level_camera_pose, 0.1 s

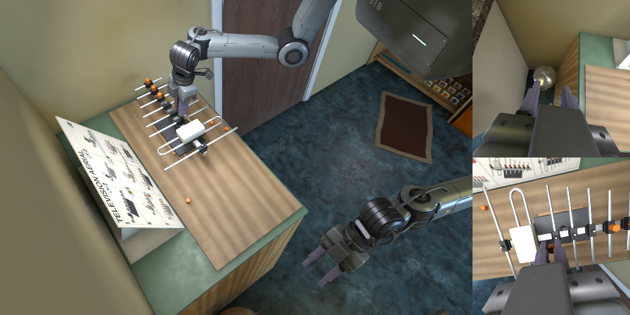R -159 786 690, -16 98 -12, -61 0 80, 15. L 223 760 162, -53 77 -36, -56 0 83, 44. Base. Camera 967, 3 84 54, 100 -4 0
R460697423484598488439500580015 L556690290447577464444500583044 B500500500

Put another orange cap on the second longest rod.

R457701424484598487439500580000 L556690291
